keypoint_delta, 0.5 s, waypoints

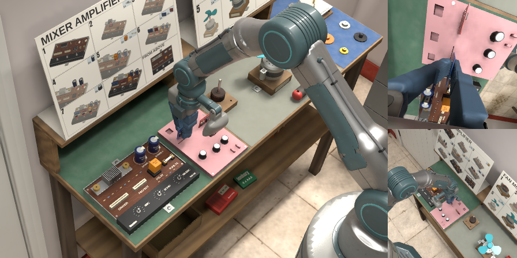R 92 1385 1121, 0 100 0, 72 0 -69, 4. Base. Camera 1429, 6 77 63, 100 -8 0

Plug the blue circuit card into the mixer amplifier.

R435460416505500497498499503 B500500500
